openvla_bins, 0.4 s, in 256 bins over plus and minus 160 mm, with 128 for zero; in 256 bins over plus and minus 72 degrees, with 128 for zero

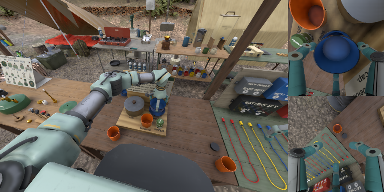R 463 151 306, 0 70 71, -13 -71 69, 77, tips 0 -47 147, 41 24 146, -40 23 146. L 103 56 710, -1 70 71, -74 -48 47, 113, tips 0 67 147, 55 -31 147, -56 -32 147. Base. Head 13 45. Camera 671, 0 -70 -71

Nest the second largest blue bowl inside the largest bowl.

128 128 128 128 128 128 140 128 128 128 128 128 128 128 128 128 127 128 128 128 128 128 177 128 128 128 128 128 128 128 128 128 128 128 128 128 128
